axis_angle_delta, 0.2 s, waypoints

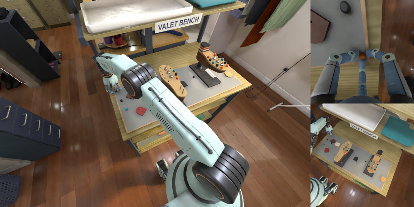R 631 230 25, 0 0 -100, 61 79 0, 21, tips 0 -18 147, 17 9 147, -16 10 147. Base. Camera 37 181 661, 49 -22 -84, -41 -91 0

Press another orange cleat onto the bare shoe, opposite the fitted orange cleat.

position: 0.0 0.0 0.0; gripper: 1.1; thumb: 0.0 0.5 0.0; index: -0.5 -0.2 0.0; middle: 0.5 -0.3 0.0
base: 0.0 0.0 0.0
